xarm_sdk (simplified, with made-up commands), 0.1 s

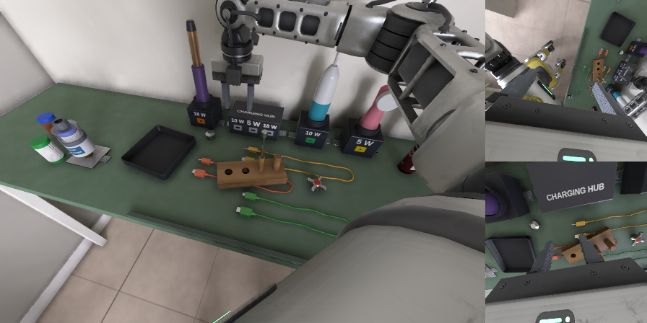R 506 -261 156, -2 0 -100, -68 -74 1, 49. L 260 70 528, 0 0 -100, 68 -73 0, 110. Base. Head -30 50. Camera 106 -39 467, 55 -32 -77, -51 -86 0
right.set_servo_cartesian([506.3, -261.5, 156.2, 179.3, 0.6, -42.7])
right.set_gripper_position(381)
left.set_servo_cartesian([260.1, 70.3, 528.1, 179.9, -0.2, 43.1])
left.set_gripper_position(850)
base.move(0.0, 0.0, 0.0)
head.move(-30.4, 50.2)

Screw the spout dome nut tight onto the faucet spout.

right.set_servo_cartesian([539.8, -227.9, 130.2, 179.9, 0.3, -45.7])
left.set_servo_cartesian([260.1, 70.4, 528.0, 179.9, -0.1, 43.2])
